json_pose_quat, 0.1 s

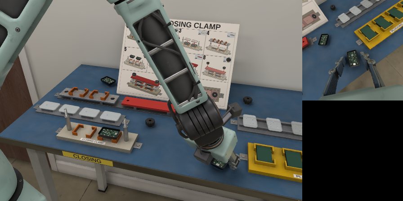R 481 -295 34, 58 -1 -82, -2 -100 0, 58. Base. Camera -45 -455 549, 68 50 -54, 59 -81 0
{"arm": {"position": [0.481, -0.295, 0.034], "rotation": [0.001, 0.953, -0.009, 0.303], "gripper": 0.058}, "base": [0.000, 0.000, 0.000]}

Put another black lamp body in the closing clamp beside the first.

{"arm": {"position": [0.481, -0.295, 0.030], "gripper": 0.031}}
